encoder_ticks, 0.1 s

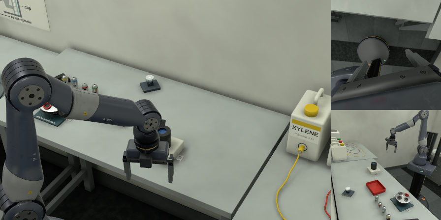R joints 58 18 102 0 60 -58, 250 -308 1023, 0 0 -100, 0 -100 0, 110. Torso joints 529. Base. Camera -845 -533 2150, 77 12 -62, 13 -99 -3
2710,2257,3203,2048,2732,1386,110,529,0,0,2048

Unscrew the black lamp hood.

2710,2257,3203,2048,2732,1386,110,529,59,-3,2045
